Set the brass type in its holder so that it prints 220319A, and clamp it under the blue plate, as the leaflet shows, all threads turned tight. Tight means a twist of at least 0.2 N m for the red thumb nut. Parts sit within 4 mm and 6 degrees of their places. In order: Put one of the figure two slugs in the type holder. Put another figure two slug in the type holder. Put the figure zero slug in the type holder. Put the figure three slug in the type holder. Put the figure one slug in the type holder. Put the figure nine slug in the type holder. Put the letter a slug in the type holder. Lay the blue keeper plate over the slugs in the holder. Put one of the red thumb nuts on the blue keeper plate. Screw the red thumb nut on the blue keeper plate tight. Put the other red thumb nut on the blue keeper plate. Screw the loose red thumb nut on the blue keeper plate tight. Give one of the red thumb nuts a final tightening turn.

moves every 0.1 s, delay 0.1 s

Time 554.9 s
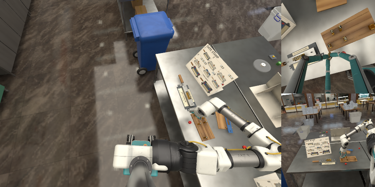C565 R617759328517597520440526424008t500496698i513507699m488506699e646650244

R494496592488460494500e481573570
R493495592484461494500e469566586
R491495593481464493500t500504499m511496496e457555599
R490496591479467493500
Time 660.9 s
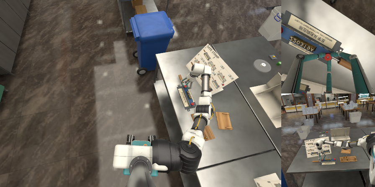C565 R613774397500600499478501598020t500483698i514507698m487509699e605700307

Rt501520493m522475487
hold
Ri470491488m524481488
Rt500509497i485497495m511489495
Rt500499500i499500500m500499500
Ri500501500m499500500
Rt500498500i501501500m498499500
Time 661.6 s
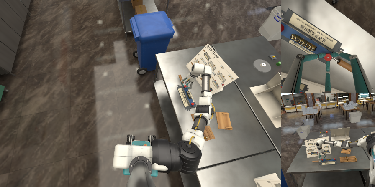C565 R613774397499600499475500597022t500482698i515508699m485508699e605700307

Rt500498500i501502500m498499500
Rt500497500i502502500m497500500
Rt500496501i504503500m496503500
Rm497504500
Rt500498500i503502500
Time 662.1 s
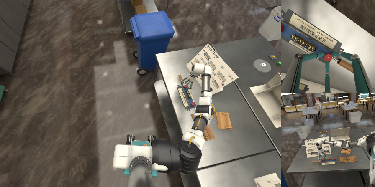C565 R614774397499600499476500597031t500478699i518511699m480509699e605700307

Rt500498500m499502500
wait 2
R498496499
R498487499500499500500
R499477497501496499500
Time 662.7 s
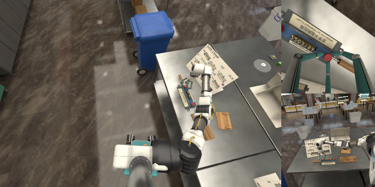C565 R613774397499600499476500597037t500475699i521512699m478512699e605700307

R501472488505485497500
R503474477509471494500
R503482468513460491500
R503490464514454487500
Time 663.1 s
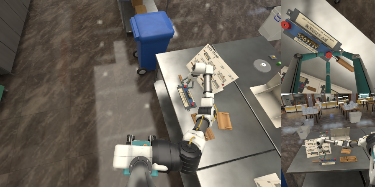C565 R614767395502600504464497593037t500475699i521513699m478512699e610700302

R502495463513451485500
R501498464511450483500
R501499466507450482500
R501499468503449481500
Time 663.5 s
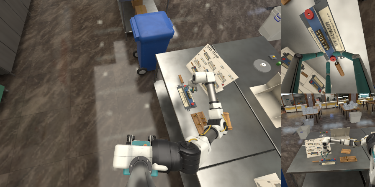C565 R616765386511597522423495563037t500475699i521513699m478512699e623702282

R502499470498449482500
R502499471495449482500
R503499471492449483500
R504499471491449483500
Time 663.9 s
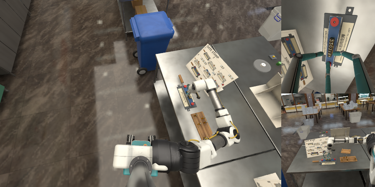C565 R617765379516594530403510520037t500475699i521513699m478512699e632695270

R504498472489449485500
R505498472486449486500
R505498473483449490500
R506498473481450493500
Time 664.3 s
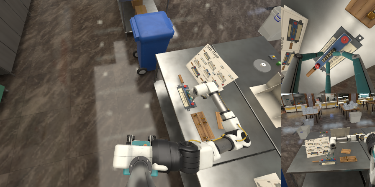C565 R619765369516594529413527458037t500475699i521513699m478512699e637687264

R507497473479450498500
R507498472479451501500
R507499470480452504500
R507501471483456505500
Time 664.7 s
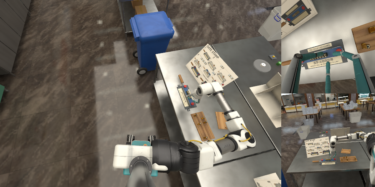C565 R620765361510598517444520419037t500475699i521513699m478512699e639683264

R505506478488466504500
R502510486493476503500
R500510493
hold
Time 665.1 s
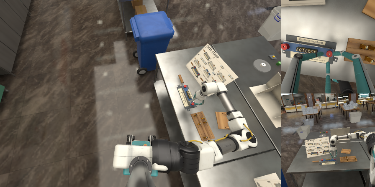C565 R622767352501600502487502401037t500475699i521513699m478512699e639682264

hold
hold
hold
hold
hold
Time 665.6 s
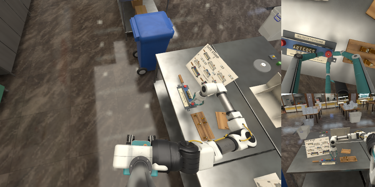C565 R622769351500600500492500400037t500475699i521513699m478512699e639682264

R500504499
R501510499499500500500
R501514499
R500513499
hold
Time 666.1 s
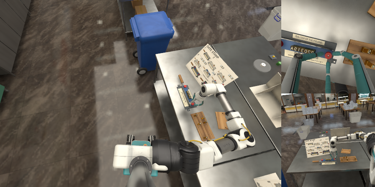C565 R622772351500600500492500400037t500475699i521513699m478512699e638683264

R499503499
hold
Rt500502500i499499500m502499500
Rt500504500i497498500m504498500
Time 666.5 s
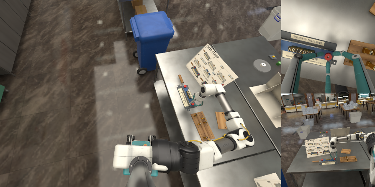C565 R623774351500600499492499400037t500475699i521513699m478512699e638684265

Rt500504500m504498500
Rt500504500i497498500m504498500
Rt500504500i497498500m504498500
Rt500504500i497498500m504498500
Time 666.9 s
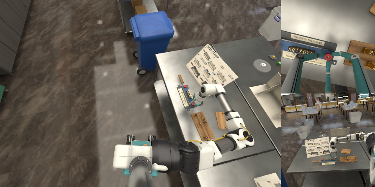C565 R623774351500600499492499400027t500480699i518510699m483510699e638684265

Rt500500501i497498500m504498500
Rt500503499i496498499m505497498
Rt500513495i485491494m516491493
Rt500521492i474485489m525485489
Rt500516495i480488492m520489492
Rt500514495
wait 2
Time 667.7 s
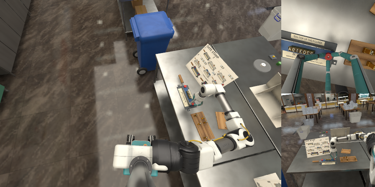C565 R622774351500600499492499400021t500483698i516510699m486508699e638684265

R499498499500506499500
R499498499500511499500
R499498499500516499500t500516495i479486492m520489492
R499498499500518500500t500515495i481488492m518490492
R499498499501520500500i480489492m518489492
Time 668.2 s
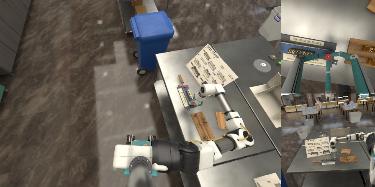C565 R623774351500600499486499401021t500483698i516509699m487508699e638685265

R499498499501522500500i479490492m518487492
R500498498500526500500
R500498499500529500500t500518494i474490490m519484491
R500498499500532500500t500520493i470490488m521481489
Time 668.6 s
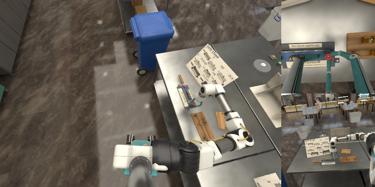C565 R622774351500600500462500408021t500483698i518506699m489510698e638685264

R500498498500533500500t500521492i468490487m522479488
R499498498500534500500
R499498498500533500500
R499498498500528500500
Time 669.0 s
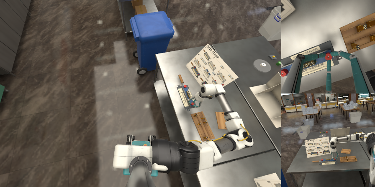C565 R623774351500600500433500426020t500484698i517506699m489510698e638686264

R499498498500521500500i467491487m521478488e498506499
R499498498500516500500
R499498498500513500500i467492487m521477488
R499498498500512500500
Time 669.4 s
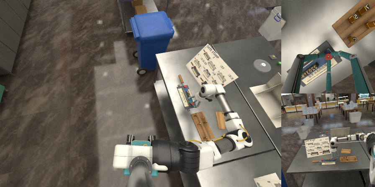C565 R623774351500600500417500444020t500484698i517506699m489510698e637687264

R498498498500512500500
R498498498500512499500i467492487m521476488
R498498498500512499500
R498498498500511500500
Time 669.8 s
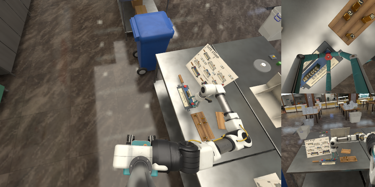C565 R623774351499600500410499456020t500484698i517507699m488509698e637687264

R499498498500511500500
R499498498500511500500
R498498498500512500500t501521493i467493487m521476488
R498498498500512500500
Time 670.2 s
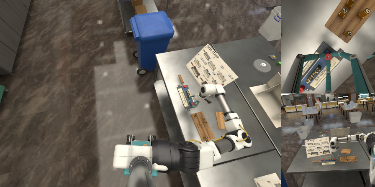C565 R623774351500600500405500468020t500484698i516507699m487509699e637688263

R498498498500512500500
R498498498500512500500
R498498498500512500500
R498498498500512500500
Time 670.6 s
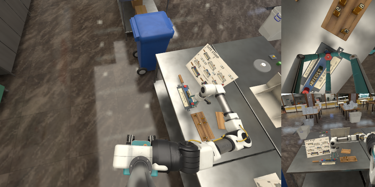C565 R623774351500600500402500480020t500484698i515508699m487508699e637688263

R498498498500511500500
R498498498500511500500
R499498499500500500500t501521493i467494487m522475487
hold
